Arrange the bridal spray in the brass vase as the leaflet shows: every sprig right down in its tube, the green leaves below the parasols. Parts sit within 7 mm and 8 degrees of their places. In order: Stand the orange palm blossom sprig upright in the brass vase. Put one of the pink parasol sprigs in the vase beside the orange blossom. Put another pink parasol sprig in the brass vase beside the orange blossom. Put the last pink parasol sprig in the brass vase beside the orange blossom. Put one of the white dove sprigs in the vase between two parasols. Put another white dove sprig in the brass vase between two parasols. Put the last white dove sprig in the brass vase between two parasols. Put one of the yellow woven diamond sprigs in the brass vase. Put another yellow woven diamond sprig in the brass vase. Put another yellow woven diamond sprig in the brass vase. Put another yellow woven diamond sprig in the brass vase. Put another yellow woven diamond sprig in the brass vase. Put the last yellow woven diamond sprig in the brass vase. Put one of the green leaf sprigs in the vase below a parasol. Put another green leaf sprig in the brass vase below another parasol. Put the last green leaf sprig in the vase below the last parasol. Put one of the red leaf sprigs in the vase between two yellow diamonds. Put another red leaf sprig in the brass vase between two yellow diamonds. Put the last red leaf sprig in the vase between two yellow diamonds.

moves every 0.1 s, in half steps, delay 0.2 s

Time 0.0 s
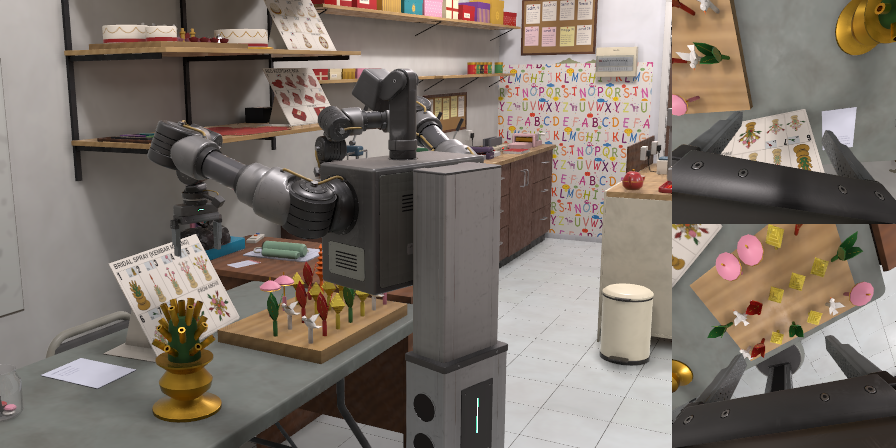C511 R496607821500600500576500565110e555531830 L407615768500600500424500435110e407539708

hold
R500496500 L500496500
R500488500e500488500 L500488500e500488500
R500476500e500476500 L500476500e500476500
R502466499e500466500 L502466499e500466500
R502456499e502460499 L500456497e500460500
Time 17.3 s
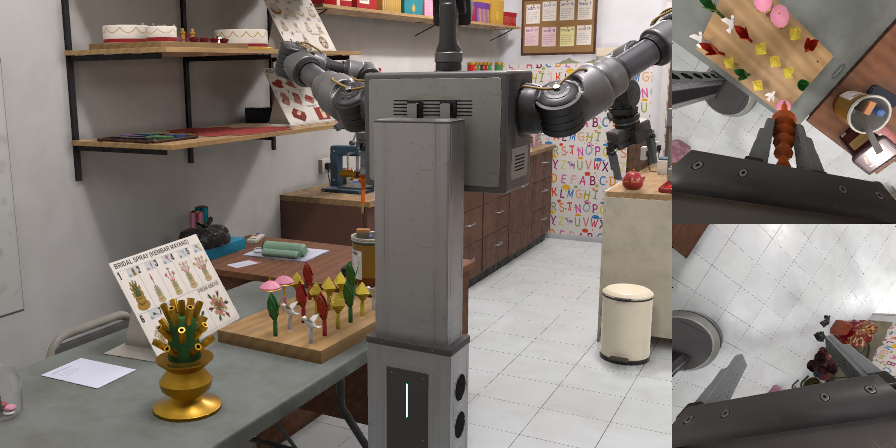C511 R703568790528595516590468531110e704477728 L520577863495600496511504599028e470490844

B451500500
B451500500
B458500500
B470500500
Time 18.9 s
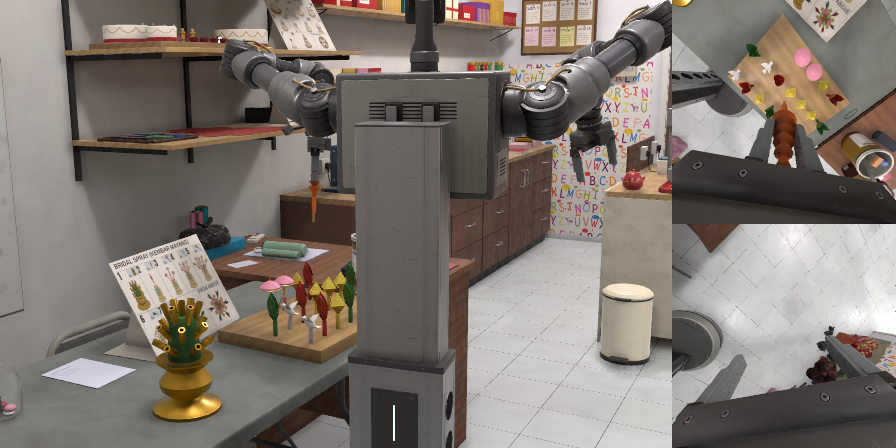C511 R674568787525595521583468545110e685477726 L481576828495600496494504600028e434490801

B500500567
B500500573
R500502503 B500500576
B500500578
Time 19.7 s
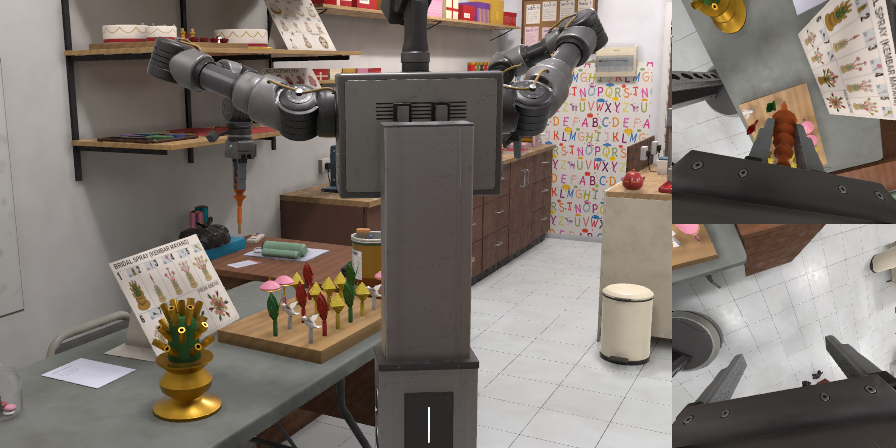C511 R621569833514595529556468576110e657477783 L430576788498600494453504588028e398490744

L502500499 B500500583
B500500582
B500500582
B500500578
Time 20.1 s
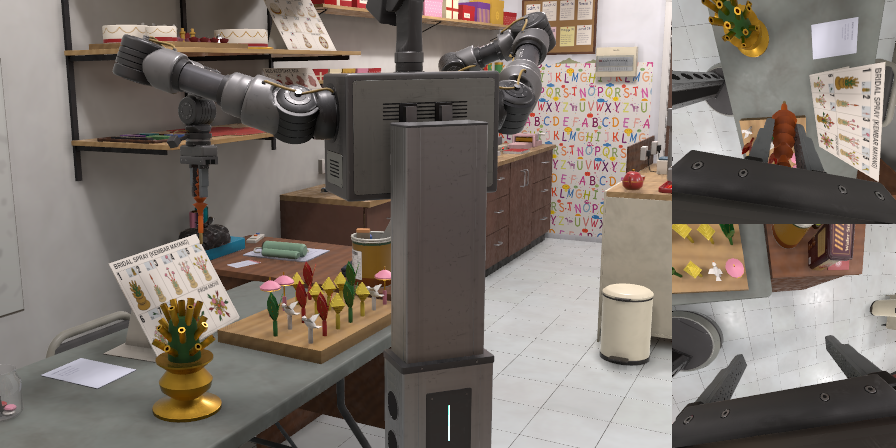C511 R583568847506595532535468588110e631477808 L409576756499600494432504573028e390490705

B500500577
B500500575
B500500571
B500500567
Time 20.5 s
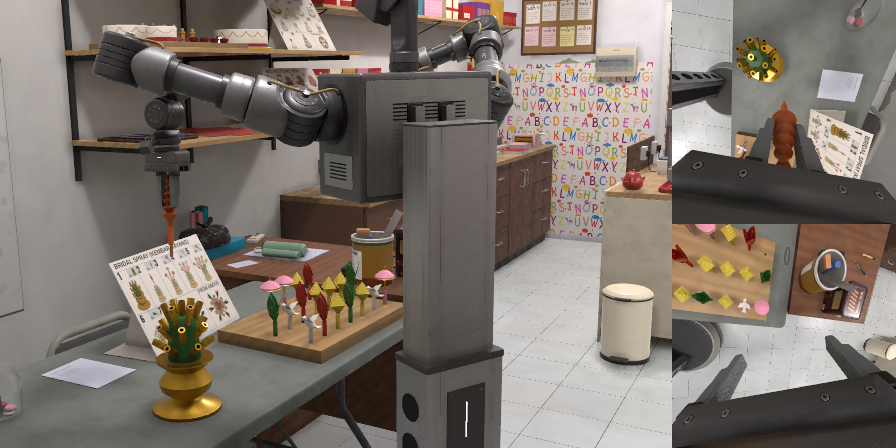C511 R544568852498595533513468594110e600477825 L398576721501600494416504555028e391491667

B500500561
R503500500 L501498502 B500500557
B500500551
B500500545
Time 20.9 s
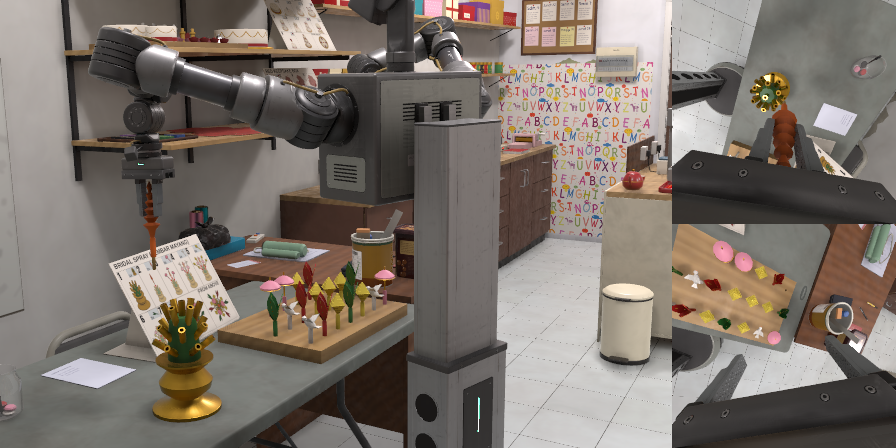C511 R511568848492595532493468594110e572477834 L395576690502600494407504536028e400491636

R504500502 B500500540
L501500502 B500500533
B500500526
B500500520
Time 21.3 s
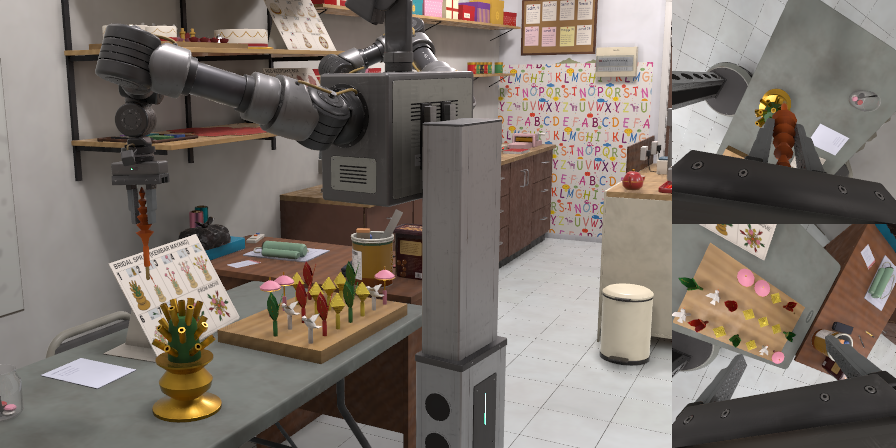C511 R490568842487595530480468593110e551477836 L397576668503600495403504523028e409490616

L501498504 B500500513
R504500502 B500500506
hold
hold
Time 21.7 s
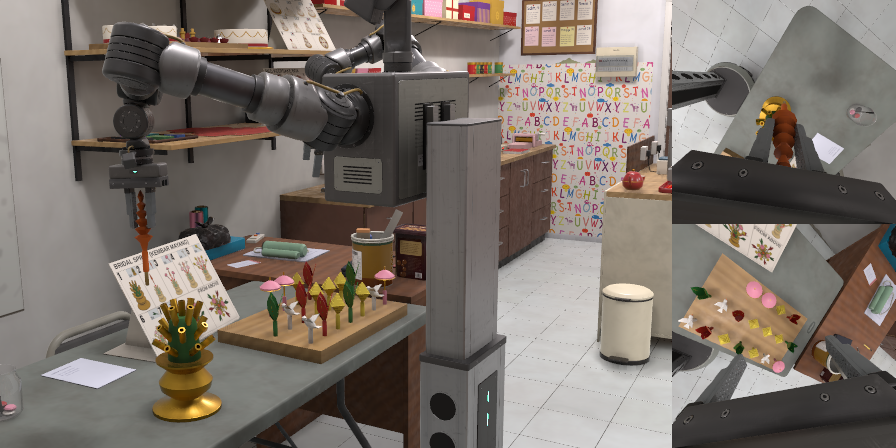C511 R480568838485595529474468591110e542477836 L399576659503600495401504516028e414490607

hold
hold
hold
L508496519
